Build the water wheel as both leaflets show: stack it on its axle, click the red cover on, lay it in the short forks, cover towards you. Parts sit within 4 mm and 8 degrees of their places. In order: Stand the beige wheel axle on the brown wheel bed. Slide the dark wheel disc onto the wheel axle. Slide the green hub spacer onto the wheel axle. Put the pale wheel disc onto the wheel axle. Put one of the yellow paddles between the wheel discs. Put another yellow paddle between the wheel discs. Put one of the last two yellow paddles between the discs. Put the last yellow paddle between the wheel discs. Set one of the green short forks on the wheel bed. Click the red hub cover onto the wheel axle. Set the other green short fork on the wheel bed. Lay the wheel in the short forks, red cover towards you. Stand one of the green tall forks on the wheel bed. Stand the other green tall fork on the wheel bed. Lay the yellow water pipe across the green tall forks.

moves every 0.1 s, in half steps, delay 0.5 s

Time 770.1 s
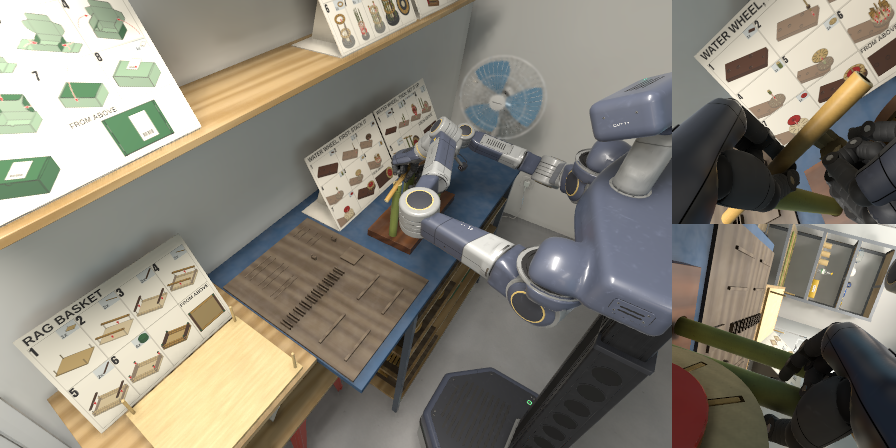C542 R561696516412547505495500400022t515521624i515573626m506543570r490541562l479540556e672684507 L553686507500600499580500440000t515458623i517447625m507455565r490458557l478459552e546646417

R535480494r500499501e527492496
R538476495e526494494
R548466499r500499501e532492493
R562454504e539486495
R571448510497504495500e544476495
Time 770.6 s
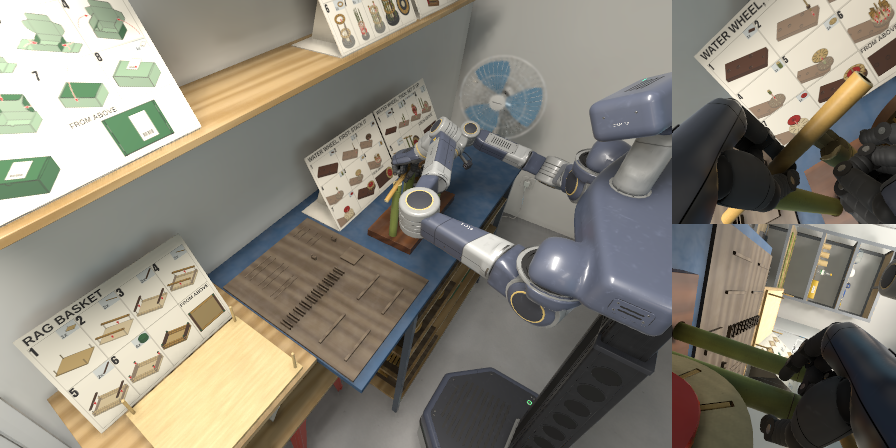C542 R566694516412547505494500400022t515521624i515573626m506543574r490541564l479539559e675684506 L553686507500600499580500440000t515458623i517447625m507455565r490458557l478459552e546646417

R573448514494510487500e545466496
R559462516491516480500e536462501
R539476517486520476500e522460505
R527482520485520474500e513458509
R527484520485520474500e511456510
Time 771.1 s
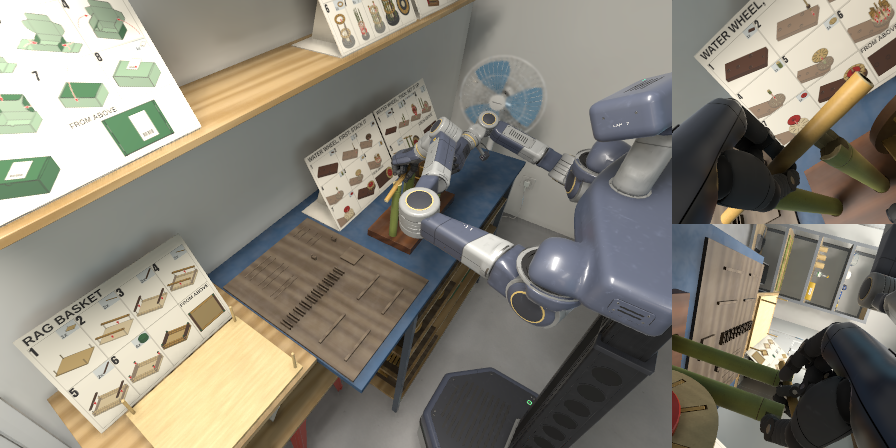C542 R580684517412548505494500400022t515521624i515573626m506543574r490540566l479539559e685681505 L553686507500600499580500440000t515458623i517447625m507455565r490458557l478459552e546646417

R528484518485520474500
R528484518486520476500
R527484520488522475500
R527484520487522473500
R526484518485520474500e500448509
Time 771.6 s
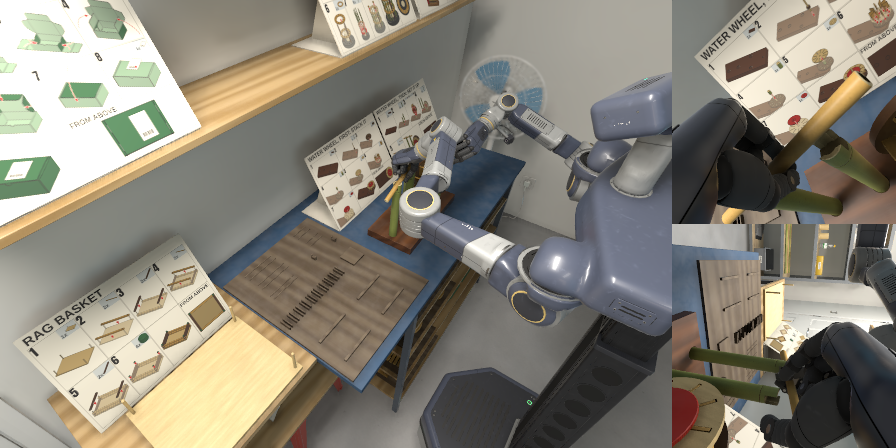C542 R594677523426566513476492403022t515521624i515573626m506543574r490540566l479539559e694671505 L553686507500600499580500440000t515458623i517447625m507455565r490458557l478459552e546646417

R526484518486520476500
R527484520488522475500
R527484520487522473500
R527486520485520474500
R526486521486520476500
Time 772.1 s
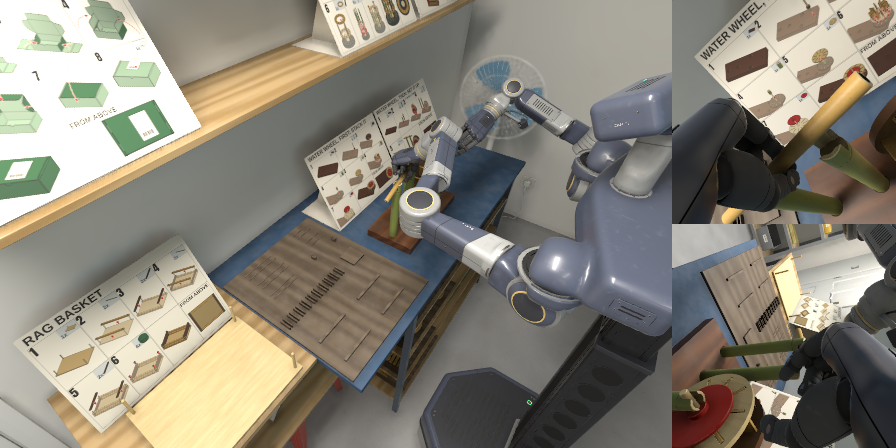C542 R603674529448584515454488412022t515521624i515573626m506543574r490540566l479539559e697659507 L553686507500600499580500440000t515458623i517447625m507455565r490458557l478459552e546646417

R526486521488520475500e482456509
R527486520487520473500e481456507
R524486517486520476500e477466508
R521488517490518478500e477474508
R517492512492512484500e484480503
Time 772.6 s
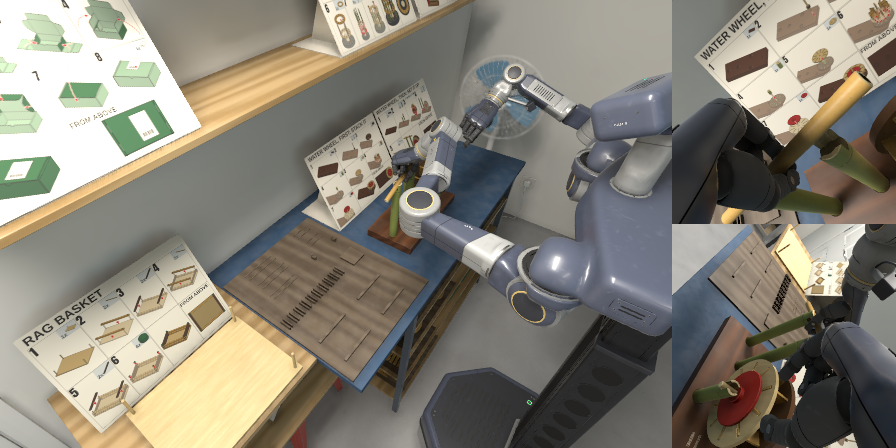C542 R611670536474596510435490425022t515521624i515573626m506543574r490540566l479539559e696647508 L553686507500600499580500440000t515458623i517447625m507455565r490458557l478459552e546646417

R511494504496506491500
R504496500
hold
hold
L501500497
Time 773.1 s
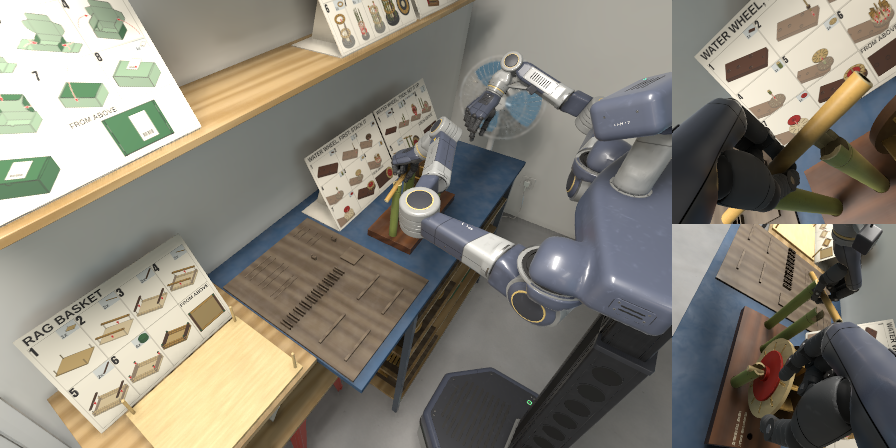C542 R618667542497600501421499438022t515521624i515573626m506543574r490540566l479539559e692637510 L553686507500600499580500440000t515458623i517447625m507455565r490458557l478459552e546646417

hold
L504502498
L504502498
L504502498
L504502498
L502502499
